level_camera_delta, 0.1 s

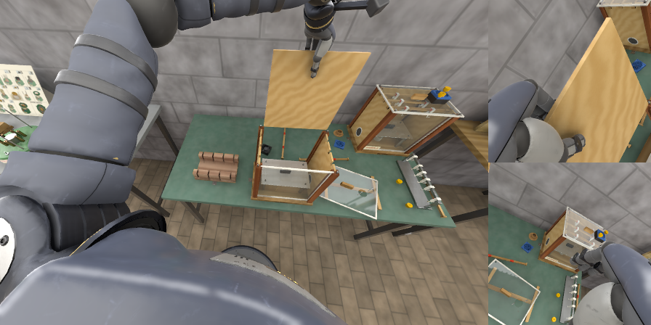R 491 146 220, 0 100 0, 36 0 93, 96, tips 15 -12 123, 21 106 124, 4 106 125, -13 107 122, -28 104 102. L 211 258 502, -1 100 -5, -57 -4 -82, 0, tips 19 -39 124, 16 -55 125, 4 -49 120, -12 -75 122, -28 -76 110. Base. Head 21 56. Camera 1528, 0 83 55, 100 0 0

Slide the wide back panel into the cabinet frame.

R500500500 L499509499502502501500t499472487i503516493m501512492r500500500l500500500 B500500500 E499500
